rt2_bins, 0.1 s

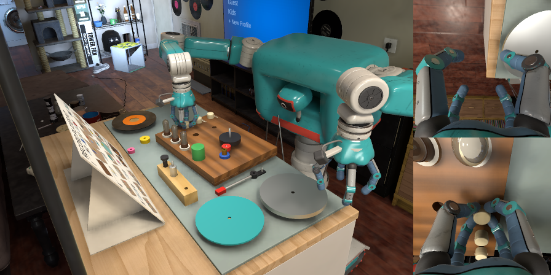R 459 -198 57, 1 0 -100, -72 -70 -1, 16, tips 0 -13 121, 13 0 121, 0 17 122, -18 0 122. L 469 403 135, 1 0 -100, 64 -77 1, 70, tips 0 42 123, 42 0 123, 0 -42 123, -42 0 123. Base. Camera 1015 682 584, -52 -70 -49, -78 62 -6

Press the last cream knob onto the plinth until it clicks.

0 128 128 126 128 128 128 252 128 128 128 128 128 128 128 128 128 128 128 128 128 128 128 128 128 128 113 128 128 128 128 128 128 128 128 128 128 128 128 128 128 128
